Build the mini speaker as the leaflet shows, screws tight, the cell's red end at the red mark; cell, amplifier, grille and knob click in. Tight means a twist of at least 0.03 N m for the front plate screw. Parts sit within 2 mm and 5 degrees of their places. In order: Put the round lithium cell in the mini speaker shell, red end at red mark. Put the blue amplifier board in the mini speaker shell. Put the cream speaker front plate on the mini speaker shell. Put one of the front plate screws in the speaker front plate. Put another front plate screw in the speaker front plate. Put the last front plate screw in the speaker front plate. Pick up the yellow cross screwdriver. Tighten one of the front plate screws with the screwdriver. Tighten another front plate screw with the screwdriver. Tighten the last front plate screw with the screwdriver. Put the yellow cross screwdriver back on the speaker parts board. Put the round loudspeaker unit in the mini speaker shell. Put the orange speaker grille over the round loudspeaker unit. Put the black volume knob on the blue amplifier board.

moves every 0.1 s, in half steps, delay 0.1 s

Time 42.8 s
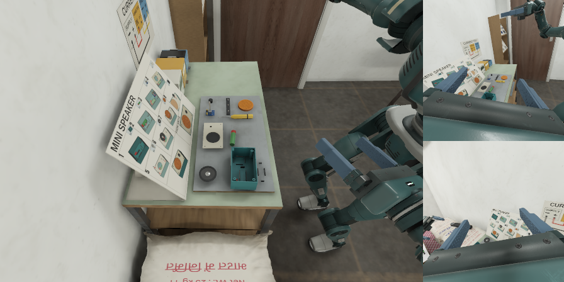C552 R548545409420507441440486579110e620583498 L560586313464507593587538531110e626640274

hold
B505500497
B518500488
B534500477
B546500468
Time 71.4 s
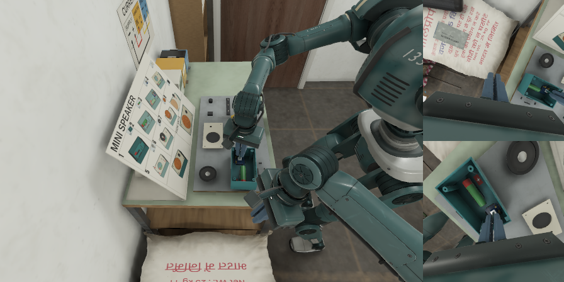C552 R522656354500600500408500538005e550604423 L525635294468595495483500599004e590587239

R502500502
hold
hold
hold
R500500500502500500510 L490494490500498500500
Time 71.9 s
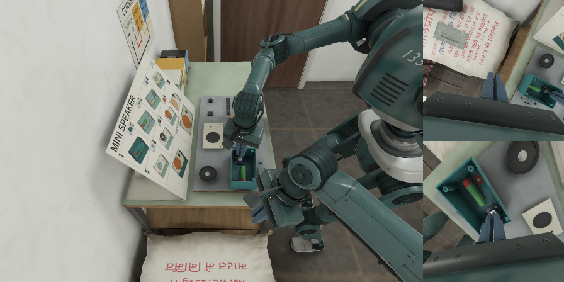C552 R522656354500600500408500538005e550604424 L524635294469595495483500599004e590587239

R500498500 L480490479500496500500
R498482500 L465488463498492502500
R495466505500498500540 L453490453498490502500
R480460526498490502540 L451498452498490502500
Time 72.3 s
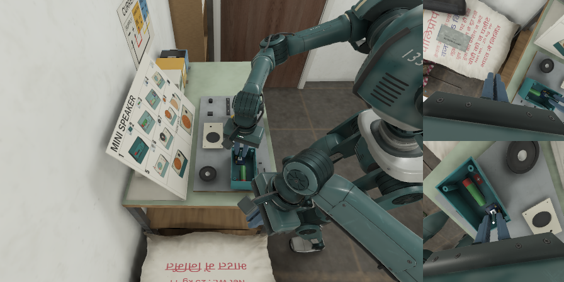C552 R522655354500600501408500538015e550603423 L520633290468595494480500598004e590587239

R460466548497482507540 L457506455498492502500
R442484565492474522540 L470510467498494502500
R434500573487472533540 L480512479500496502500
R439516578497472509540 L490508492500498502500
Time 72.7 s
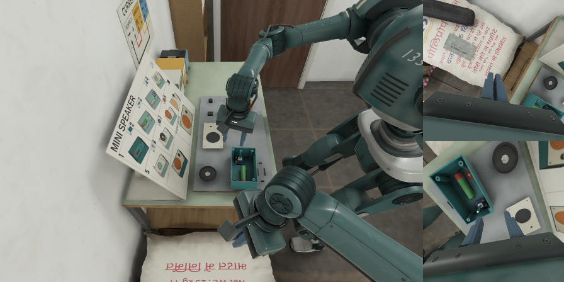C552 R514648362493600497404494527050e549600432 L511634280468594491474500597004e589587240

R448528574513472479533
R457534565514476475500
R465536553507480484500
R480536534503488493500
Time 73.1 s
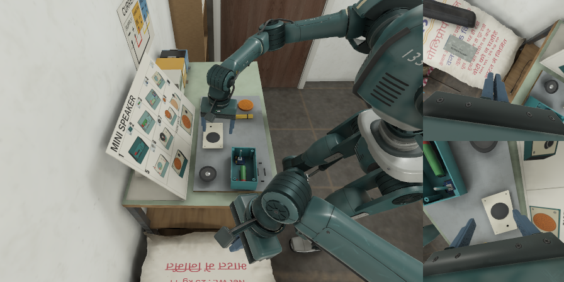C552 R502653378498600499400498507086e550599438 L510635279467594491473500596004e589588240

R490532514
R496518503
hold
R500500500
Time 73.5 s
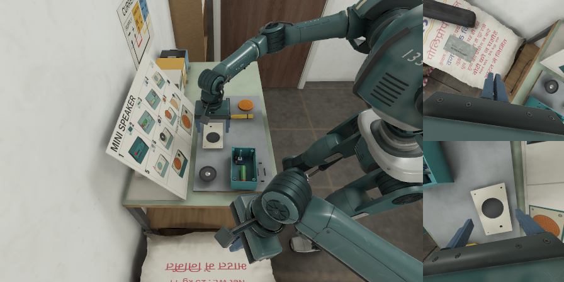C552 R499659382501600500400501502092e550600437 L510635279467594491473500596004e589588240

hold
R500502500
R500514500
R500526500500498500495
R500528498
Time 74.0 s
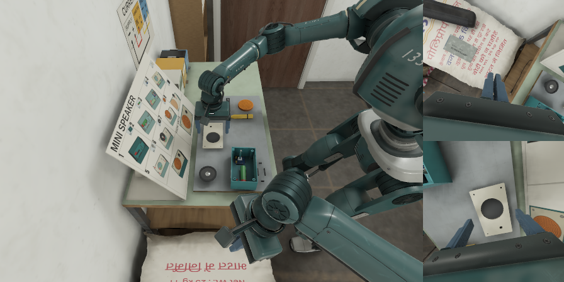C552 R499661382501600500400501502092e550601437 L510635279467594491473500596004e589588240

R500524498
R500514500
hold
hold
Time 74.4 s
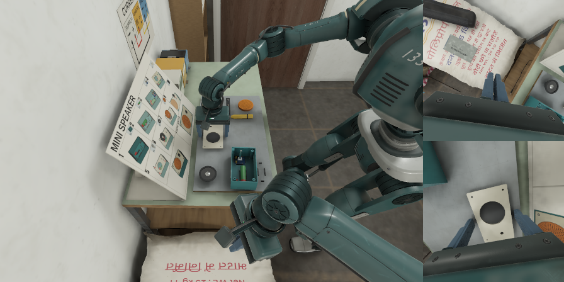C552 R499665382501600500400501501087e551603436 L510635279467594491473500596004e589588240

R500500500500500500460
R500500500500500500460
R500500500500500500460
R500500500500500500460
R500500500500500500490
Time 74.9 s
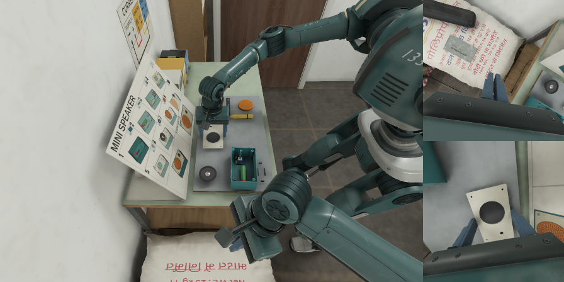C552 R499665382501600500400501501073e551603436 L510635279467594491473500596004e589588240

R500500500500500500490
R500498500500500500490
R500484500
R500468500
R503448495
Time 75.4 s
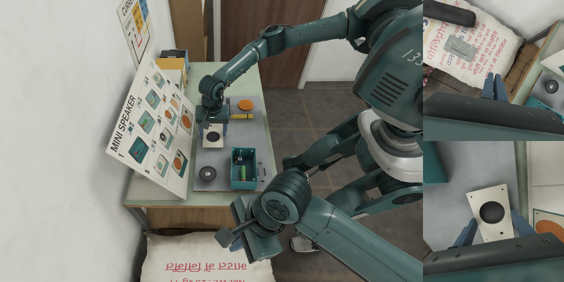C552 R499663382501600500400501501073e551602436 L510635279467594491473500596004e589588240

R509436484
R529438456500502500500e491482485
R548448429
R559458410500502498500
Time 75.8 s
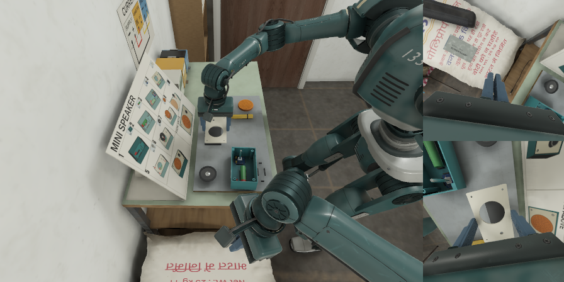C552 R505649373500600500400500502073e549597434 L510635279467594491473500596004e589588240

R561468408
R561476408500502498500
R560482412
R550496426500502500500
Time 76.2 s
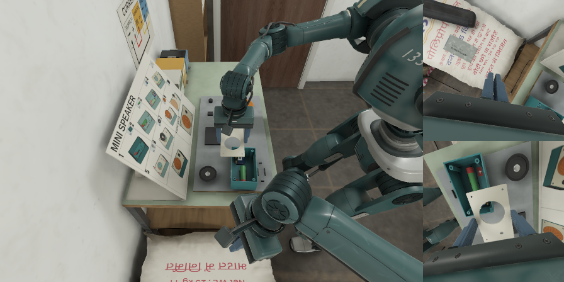C552 R516644357501600500400501503073e548596426 L510635279467594491473500596004e589588240

R539510442500502500500
R523522468500502498500
R508526488
R502518498
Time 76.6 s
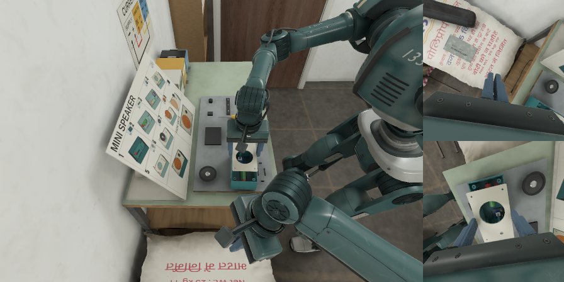C552 R524647347502600500400502505073e549598417 L510635279467594491473500596004e589588240

hold
hold
hold
R498508490500500502500
R498516480
